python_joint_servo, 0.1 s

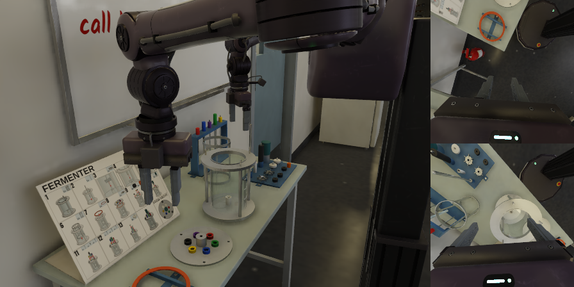R joints 88 70 -107 114 -73 -8 95, 390 -310 322, 0 0 -100, -62 79 0, 110. L joints 115 85 -123 120 -81 -2 -136, 362 379 382, 0 -1 -100, -98 -17 0, 40. Torso joints 940. Base. Camera 94 883 691, 29 -89 -34, -95 -31 -2
right.servo_j([1.531, 1.226, -1.864, 1.995, -1.273, -0.148, 1.655])
right.gripper.move(0.110)
left.servo_j([2.003, 1.480, -2.145, 2.090, -1.421, -0.038, -2.370])
left.gripper.move(0.040)
torso.move(0.940)
base.move(0.000, 0.000, 0.000)

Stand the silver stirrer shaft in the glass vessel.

right.servo_j([1.533, 1.220, -1.862, 2.005, -1.279, -0.151, 1.670])
left.servo_j([2.004, 1.493, -2.146, 2.085, -1.422, -0.040, -2.385])
base.move(0.009, -0.051, -0.036)
